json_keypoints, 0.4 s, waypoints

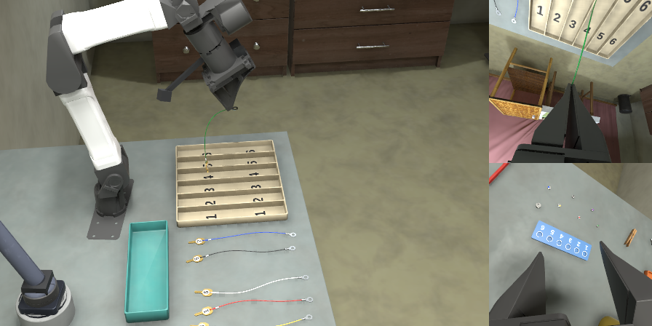R 301 -306 929, 70 3 -71, 53 -68 50, 75. L 321 360 1036, 46 15 -88, -31 95 0, 2. Camera 407 -764 1782, -4 78 -62, 100 4 -1
{"right": {"points": [217.0, -309.0, 1014.4, 276.1, -273.2, 905.4, 326.6, -338.2, 952.8]}, "left": {"points": [266.2, 342.9, 1141.5, 317.6, 371.0, 1036.2, 324.4, 349.7, 1036.2]}}

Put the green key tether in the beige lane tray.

{"left": {"points": [263.2, 354.0, 1141.5, 314.8, 381.2, 1036.2, 321.0, 362.2, 1036.2]}}
